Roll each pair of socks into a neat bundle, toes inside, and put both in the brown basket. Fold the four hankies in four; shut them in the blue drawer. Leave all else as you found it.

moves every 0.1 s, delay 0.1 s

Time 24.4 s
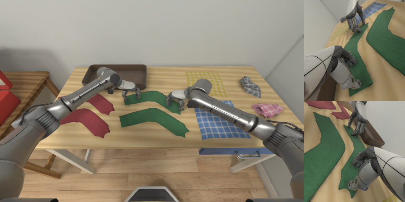C550 R533657370500600500421500561054t513515634i525586636m506586635r489587631e614606292 L467658386501600500404501472054t513484634i525414635m506414635r489413631e397601307 E500550

R500501499 Lm500499501
R500501499
R500501499i500501500
hold
R500502499 Lm500498501
hold
Rm500501500 Li501499500
hold
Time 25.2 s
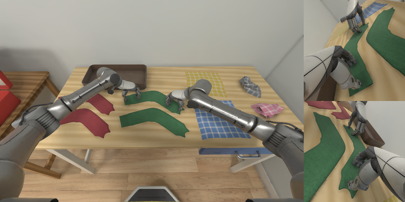C550 R533657370500600501421499561054t513515634i525585635m506586635r489587631e614607292 L467658386501600500404501472054t513485634i525414635m507415635r489413631e397602307 E500550

hold
Rt501503500i500497500m500497500r500496500 Lt500497500i500503500m500503500r500503500
R499502500t501505500i500495500m500496500r500495500 L502502500t501495500i500505500m500505500r500505500
R498502501m500496500r500495500 L503502500r500505500
R498502501t501504500i500495500m500496500r500495500 L502502500500500501500t501496500i500505500m500505500r500505500
R498502501t501504500i500495500m500496500r500495500 L502502499t501496500i500505500m500505500r500505500
R498502501i500495500m500496500r500495500 L502503499i500505500m500505500r500505500
R498502501t501503500i500495500m500496500r500495500 L502503500t501496500i500505500m500505500r500505500
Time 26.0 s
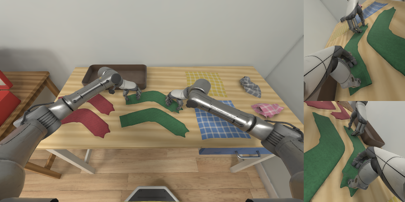C550 R531657371500600500421499561042t514521634i525579635m506579635r489579631e613607293 L469658387501600500404501472042t514479634i525421635m507422635r489421631e398602308 E500550

R498502500t501503501i500495500m500496501r500495500 L502502500t501496500i500505500m500505500r500505500
R498502500t501504501i500495500m500496501r500495500 L502503500t501496500i500505500m500505500r500505500
R498502501t501504500i500495500m500496500r500495500 L502503499t501496500i500505500m500505500r500505500
R498502501t501506500i500495500m500495500r500495500 L501503499t501496500i500505500m500505500r500505500
R498502501t501506500i500495500m500495500r500495500 L502503500t501496500i500505500m500505500r500505500
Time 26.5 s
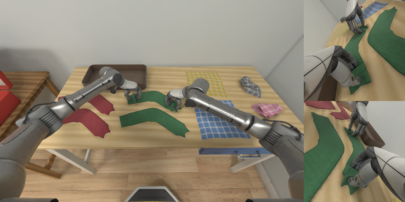C550 R530657372500600500421500561031t514525634i525572635m506573635r489571631e611607294 L470658387501600500404501472030t514475634i525428635m507429635r489429631e399602308 E500550

R498502501t501505500i500495500m500495500r500495500 L502503500t501496500i500505500m500505500r500505500
R498502501t501506500i500495500m500495500r500495500 L502503499t501496500i499505500m500505500r500505500
R498502501t501506500i500495500m500495500r500495500 L502503499t501495500i500505500m500505500r500505500
R498502500t501506500i500495500m500495500r500495500 L502504500t501495500i500505500m500505500r500505500
R498502500t501506500i500494500m500495500r500495500 L502504500t501495500i500505500m500505500r500505500
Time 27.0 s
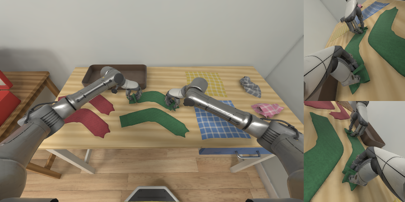C550 R529657373500600500421500561016t516533635i525565636m506566635r489563631e610607295 L472658388500600500404501472018t515470634i525435635m507436635r489437631e401602309 E500550

R498502501t501506500i500494500m500495500r500495500 L502503499t501495500i500505500m500505500r500505500
Rt501506500i500494500m500495500r500494500 L501503499t501495500i500505500m500505500r500505500
Rt501506500i500494500m500495500r500494500 Lt501495500i500505500m500505500r500505500
Rt501507500i500494500m500495500r500494500 Lt501495500i500505500m500505500r500505500
Rt501507500i500493499m500494500 L499504498t501494500i500506500m500506500r500505500
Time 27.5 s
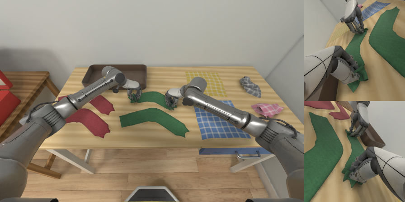C550 R528657373500600500421500561002t517540635i525557636m506559636r489554632e609607296 L473658388500600500404500471006t516465635i525442636m507443636r489445632e401602309 E500550

Rt501508499m500494499 Lt501493500i500506499m500506500
Rt501504499m500493499 L499503498t501488497i498506498m499504498
Rt503522492i497489496m499494496 Lt504470489i495515494m499509495
Rt505538483i494481492m499489494 Lt506456478i493523488m498514492
Rt507550471i492475486m499486491 L499503499t507454475i494527486m498516492
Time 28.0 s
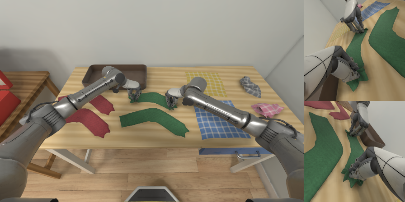C550 R528657373500600500421500561000t517541636i526554636m506556636r489551632e609607296 L473658388500600500404500472000t516462635i522446636m507446636r489449632e401602309 E500550

Rt507549472i492475487 Lt507454475
Rt507548473 Lt507454474
Rt506545473i492474486m503487493 Lt507454474m497516491
Rt506544473 Lt507453474
Rt506544474 Lt507454474
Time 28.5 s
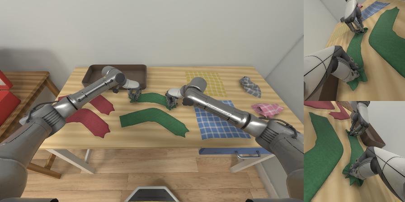C550 R528657373500600500421500561000t518546635i526554636m507555635r489551631e609607296 L473658388500600500404500471000t517461635i525447635m508446636r489449632e401602309 E500550

Rt506545473 Lt507454474
Rt506545473 Lt507453474
Rt506545473 Lt507454474
R500500499t506545473 L499501499t507454474
R500497499t506545473 L499498498t507454474
R501492498t506545473 L499494497t507454474
R501487496t506545474 L500488495t507454474
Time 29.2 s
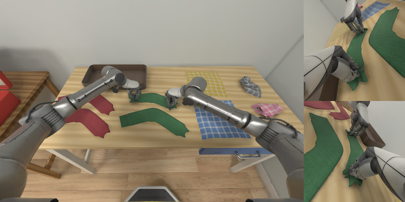C550 R528656373500600500421500561000t518546635i526552635m509556635r489551632e610606295 L472657387500600500404500472000t517461635i525447635m507446636r489449632e400601309 E500550

R500485495t506544474 L500485494t507454474
R500485494t506544474 L500484493t507454474
R500485493t506543474 L500485492t507454474
R500486492t506542474 L499487491t507454474
R500488490t506542474m496484492 L500488490t507454474
